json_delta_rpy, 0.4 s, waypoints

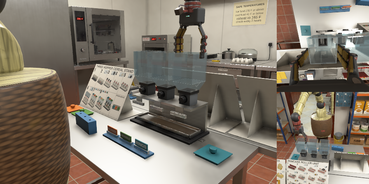R 673 -286 363, -1 1 -100, 27 96 1, 99. Base. Camera -208 -598 435, 81 53 -24, 54 -84 -2

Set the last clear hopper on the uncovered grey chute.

{"arm": {"position": {"x": -0.2, "y": 0.0, "z": -1.0}, "rotation": {"roll": 0.0, "pitch": 0.0, "yaw": 0.2}, "grip": 0.83}, "base": {"forward": 0.0, "left": -0.1, "turn_left": 0.0}}
